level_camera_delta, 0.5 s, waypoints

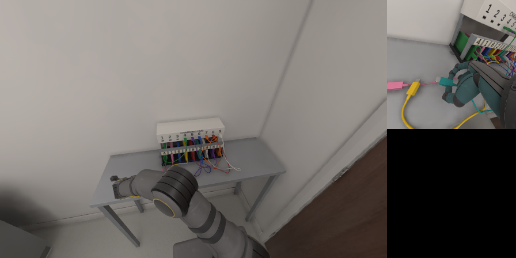R -288 642 405, -35 91 22, 54 0 84, 4, tips 14 27 90, 21 50 92, 5 37 54. Base. Camera 1542, 0 59 81, 100 0 0

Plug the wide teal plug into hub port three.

R553421516504532502496t502514493i497486492m500500500 B500500500
